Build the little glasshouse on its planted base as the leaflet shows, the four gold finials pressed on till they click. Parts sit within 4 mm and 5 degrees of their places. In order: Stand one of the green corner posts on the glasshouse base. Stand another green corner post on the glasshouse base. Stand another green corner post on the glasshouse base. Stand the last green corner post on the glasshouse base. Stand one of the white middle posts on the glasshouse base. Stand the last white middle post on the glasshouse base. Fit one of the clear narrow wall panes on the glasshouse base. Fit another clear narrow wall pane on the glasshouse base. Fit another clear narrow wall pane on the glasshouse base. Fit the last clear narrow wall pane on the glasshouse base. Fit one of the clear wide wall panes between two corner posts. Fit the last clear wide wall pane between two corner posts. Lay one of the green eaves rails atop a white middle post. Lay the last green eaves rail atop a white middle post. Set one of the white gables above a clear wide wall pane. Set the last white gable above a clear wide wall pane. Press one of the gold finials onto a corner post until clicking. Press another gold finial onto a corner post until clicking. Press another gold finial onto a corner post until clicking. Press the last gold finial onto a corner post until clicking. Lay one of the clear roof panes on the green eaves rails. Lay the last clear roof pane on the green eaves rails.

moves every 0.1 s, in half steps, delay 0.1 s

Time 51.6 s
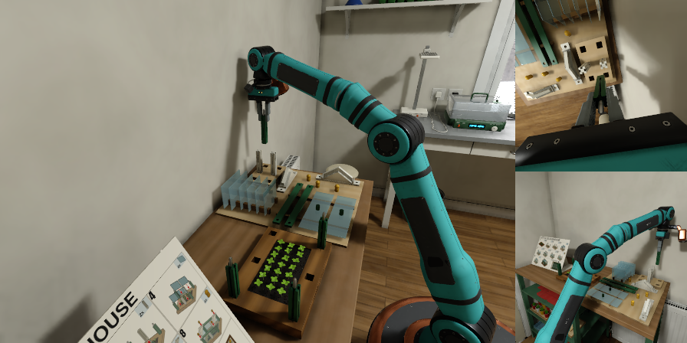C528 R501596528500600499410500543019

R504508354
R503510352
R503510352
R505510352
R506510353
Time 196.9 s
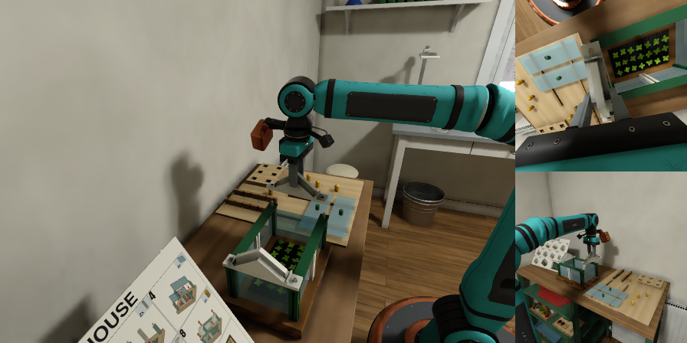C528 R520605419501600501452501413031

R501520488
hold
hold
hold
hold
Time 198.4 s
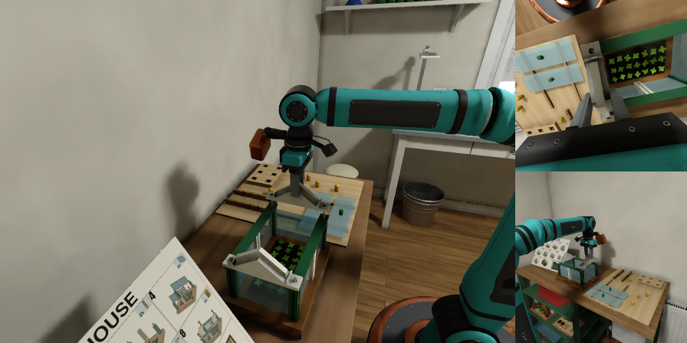C528 R520610415500600500457500410031

R504524500
R504526500
R502524499
R502520499
R502514499
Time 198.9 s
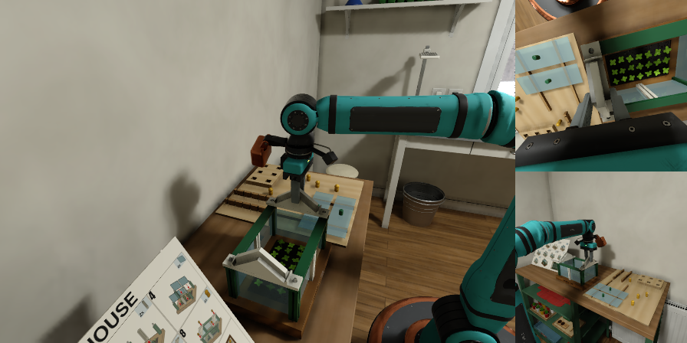C528 R520615415500600500458500409031

R502508499
hold
hold
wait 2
R502498499500500500513
hold
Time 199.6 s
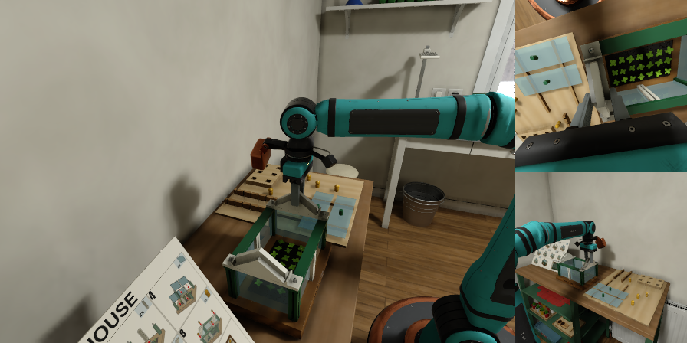C528 R520617415500600500458500409031

hold
hold
R503492501
R503480501
R503456501
R502426499
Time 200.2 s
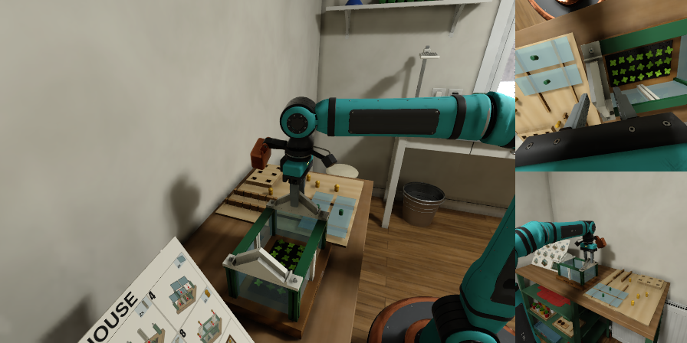C528 R520616415500600500458500409044

R499412512500500500497
R494416534
R487450566
R480498593
R476540609500500500495
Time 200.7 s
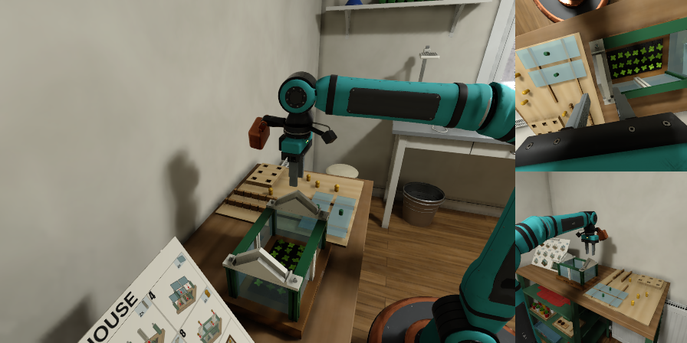C528 R519601419500600500458500409041

R476564615
R477572617
R477574617
R475574617500500500497
R475574617
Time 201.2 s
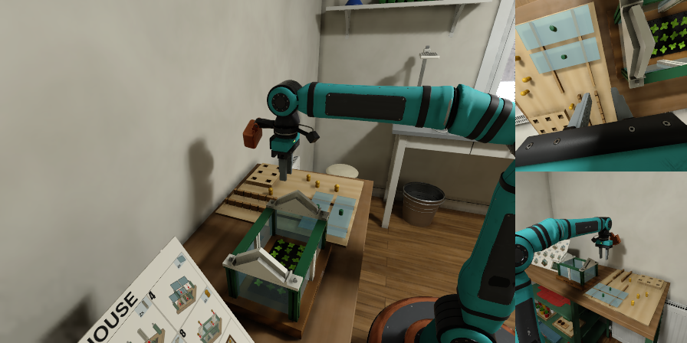C528 R514613442500600499458499409036

R475572617
R475572617503502501500
R477572617
R475572617
R478572612
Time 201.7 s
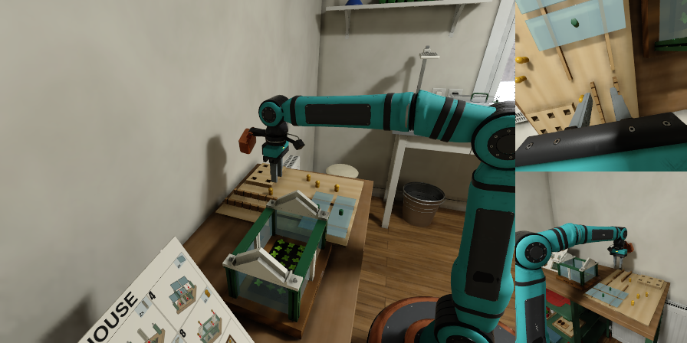C528 R508628466500600499457499410033

R478568603
R483560581
R489548552
R496532524
hold
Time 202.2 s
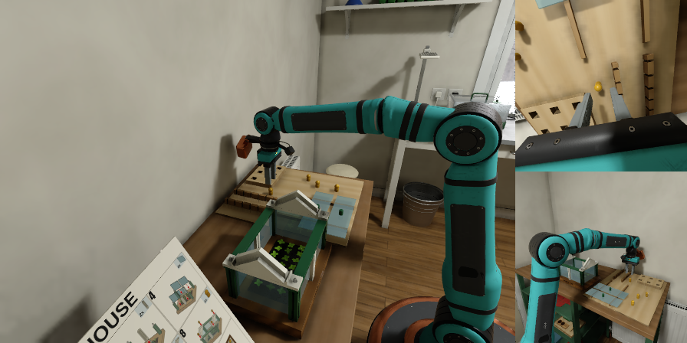C528 R504642486500600499457499410033

R500504500
hold
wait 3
R500496496
hold
hold
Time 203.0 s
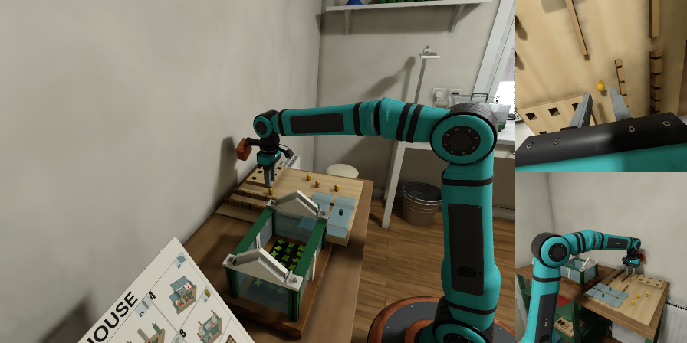C528 R504644487500600500457500410033

hold
hold
R504506498
R504516498
R504532498
R502546499
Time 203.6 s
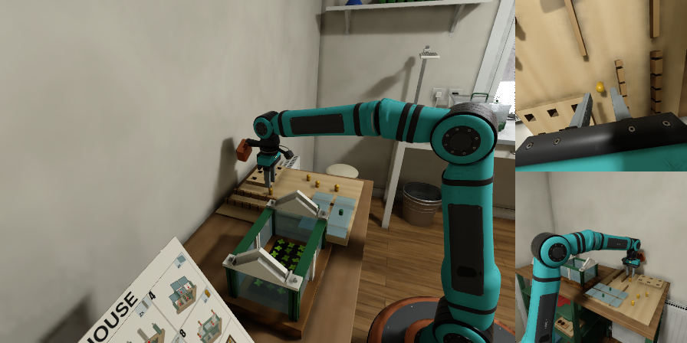C528 R504646487500600500457500410033

R502548499
R502542499
R502530499
R501522497
hold
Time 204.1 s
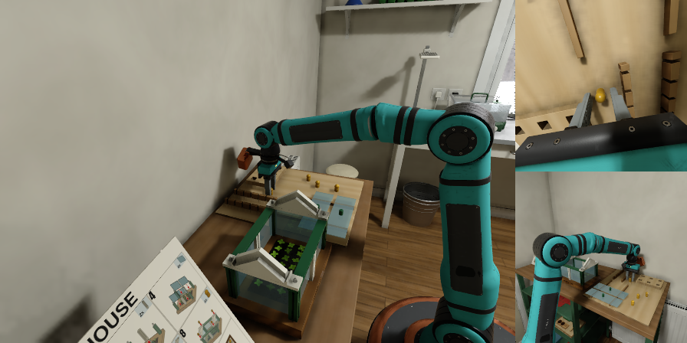C528 R504654487500600500457500410033

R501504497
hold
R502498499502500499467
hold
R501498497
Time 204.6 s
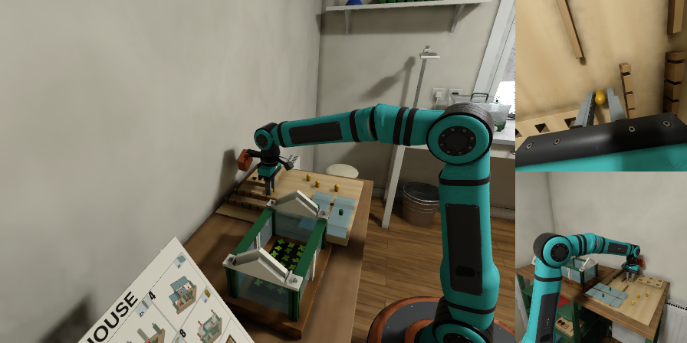C528 R504656487500600500457500410017

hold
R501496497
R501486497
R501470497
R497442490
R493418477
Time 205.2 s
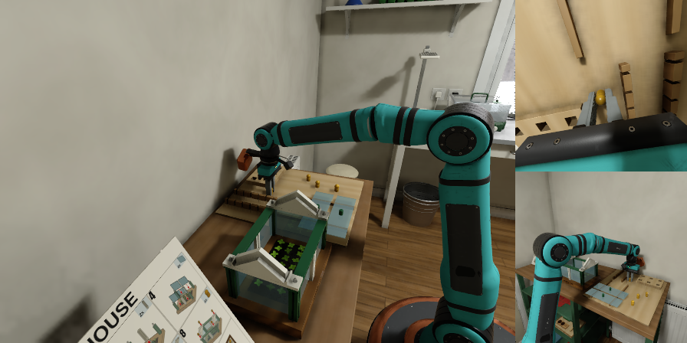C528 R504654487500600500457500410017

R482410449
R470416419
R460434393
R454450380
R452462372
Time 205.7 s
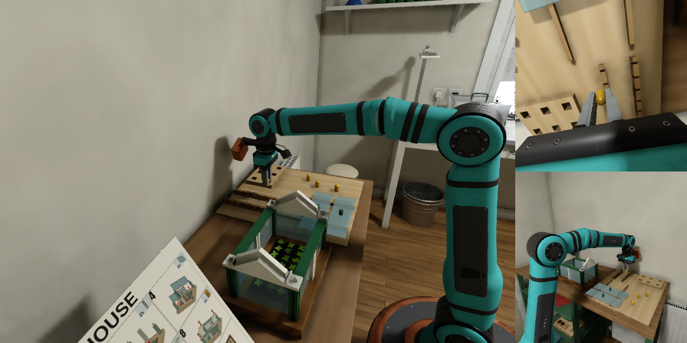C528 R500639477500600501457501410017

R455466369
R457466368
R461466368
R462468370
R466468368
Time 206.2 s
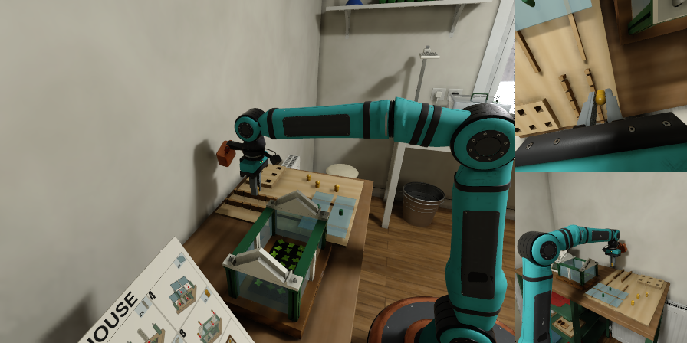C528 R490632451500600501457501410017

R467468367
R471466365
R474466366
R475466365
R480466365
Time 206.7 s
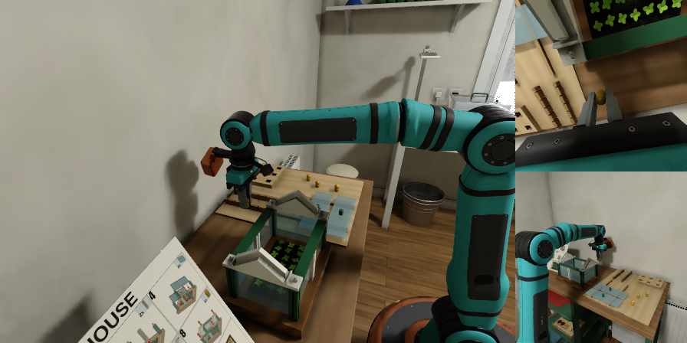C528 R483626424500600501457501410017

R480468365
R484466366
R486468365
R490468363
R491468365
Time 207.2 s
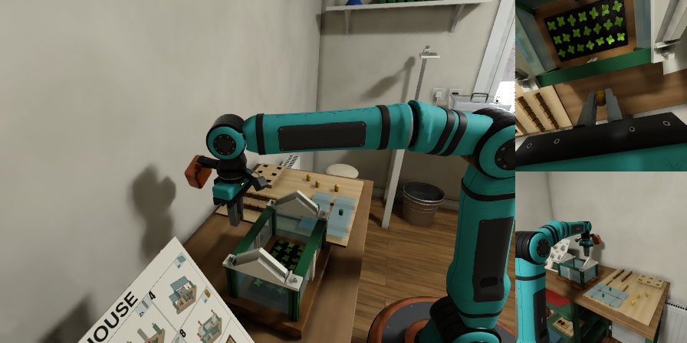C528 R479619396500600501457501410017

R493470375
R495476389
R498492421
R500506453
R501512479
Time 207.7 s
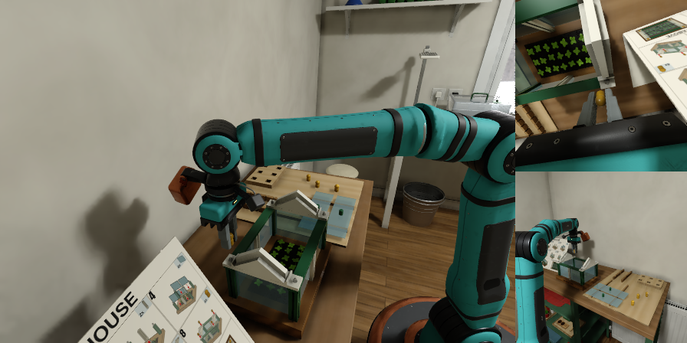C528 R477614371500600501457501410017

hold
hold
R503498501
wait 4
R504498505
hold
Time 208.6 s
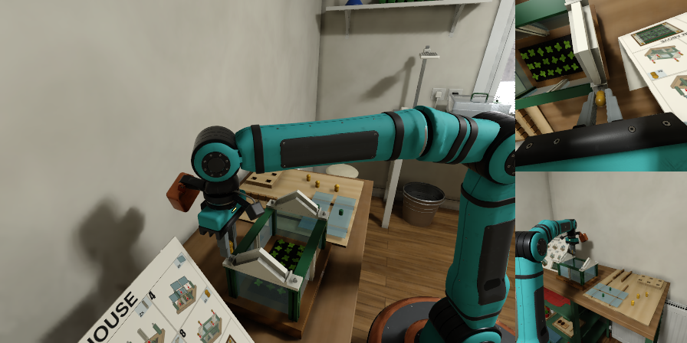C528 R477616369500600500457501410017

hold
R504496503
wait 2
R504504500
R506514499500498500500
R506522499
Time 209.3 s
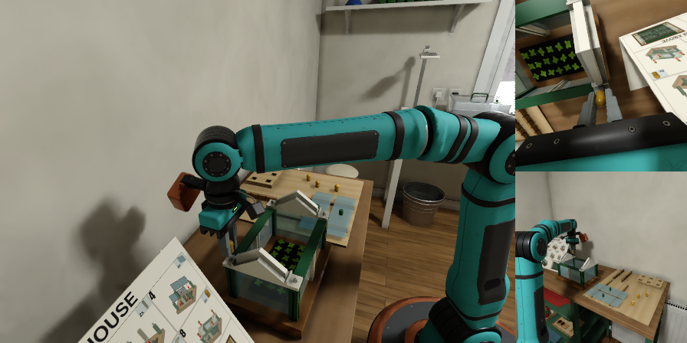C528 R477617369500600500457501410017

R504524500
R505522502
R503518501
R503516501
R501522502
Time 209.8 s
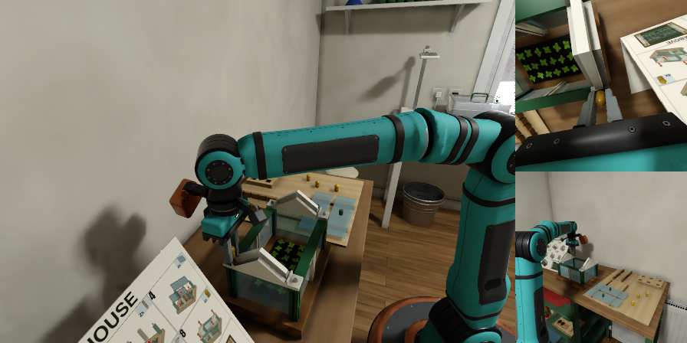C528 R478620369500600500458500409017

R501526502
R501530502
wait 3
R501522502
R501514502
R501506502
R503498501502500499510
R503498501502500499507
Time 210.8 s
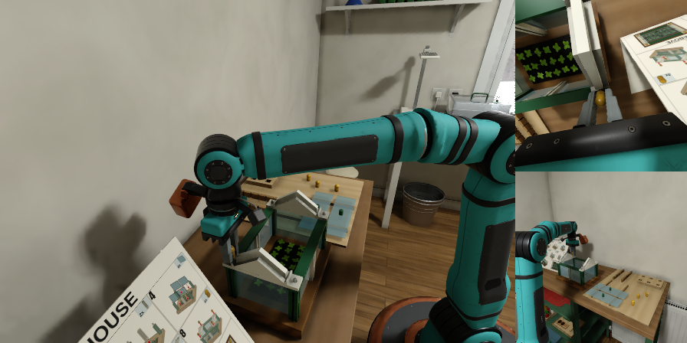C528 R477620369501600500457500410018

hold
hold
hold
R501500502499500503500
R499502503
hold
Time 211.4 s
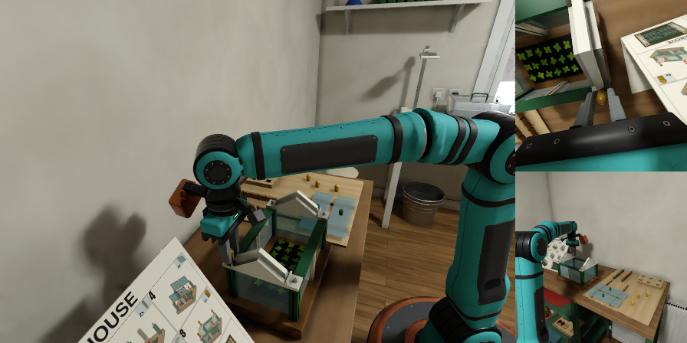C528 R477620369501600500458501409024

R501502502498500501500
hold
hold
hold
R501496502
R501492502
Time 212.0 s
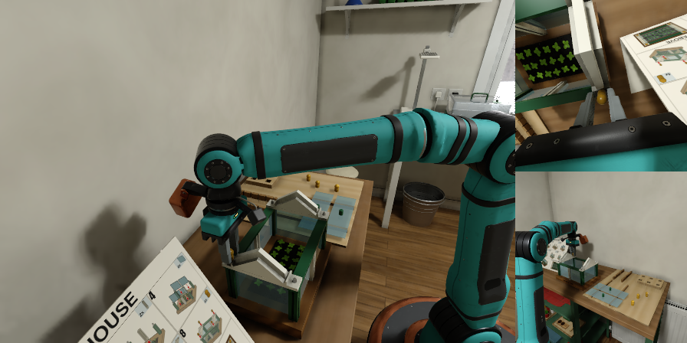C528 R477620369501600499458500409024

R499490503
R498492501
R498500501500502500500
R500508500
hold
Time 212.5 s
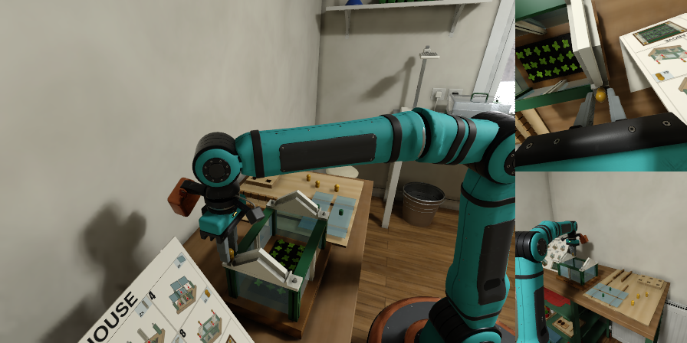C528 R477620369501600499457500410024

hold
hold
R503498501500500500476
hold
hold
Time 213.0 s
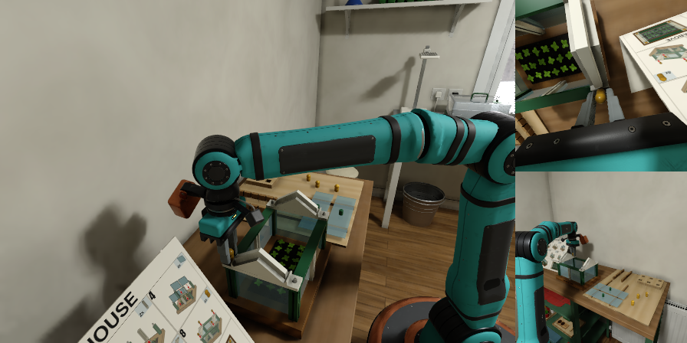C528 R477621369501600500457500410017

hold
hold
R501504502
R503512501
R503518501
R503524501
R501526502
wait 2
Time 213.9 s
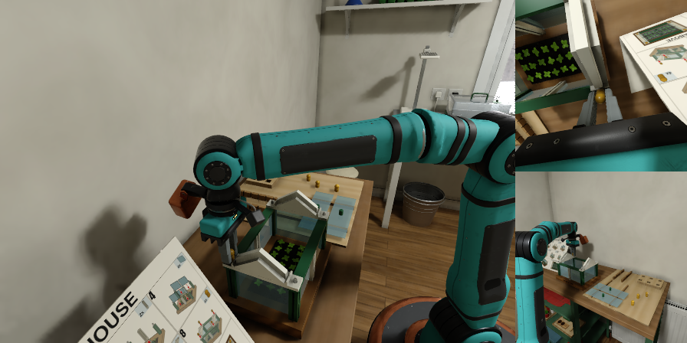C528 R477621369500600499457500410017

R501512502
R501502502
R501496502
R503494501
R503492501
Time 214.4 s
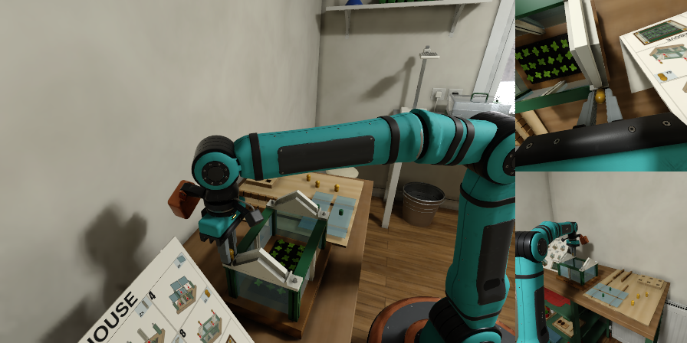C528 R476621369501600499457500410017

hold
hold
hold
hold
R503498501
R503502501501500502513
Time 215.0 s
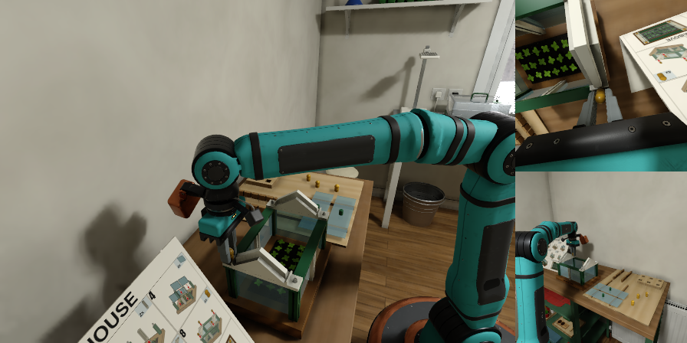C528 R476621369501600499457500410017

hold
hold
hold
R503496501
R503484501
R503468501
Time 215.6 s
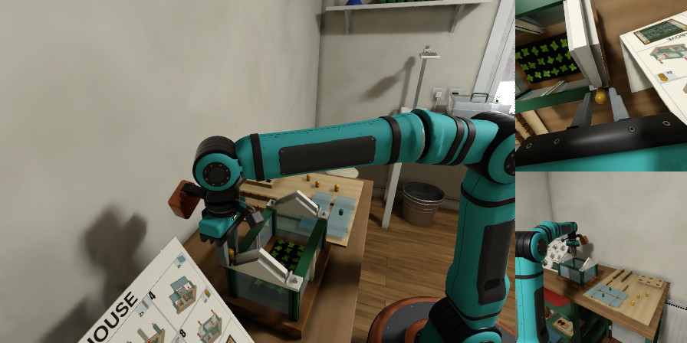C528 R476621369500600500457500410030

R503436501
R504410505
R515388522
R528388544
R546416578
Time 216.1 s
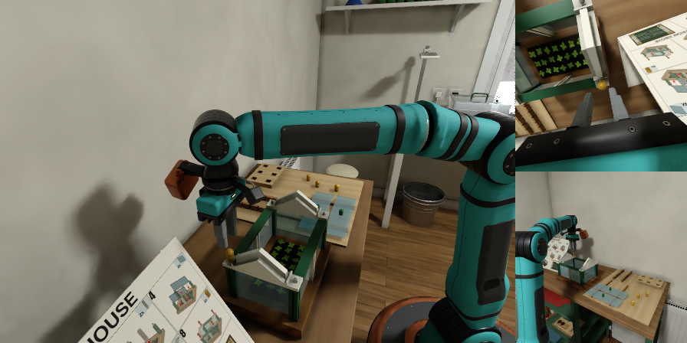C528 R477607371500600500457500410030

R561454604
R572488618
R577508623
R578516622
R578520622
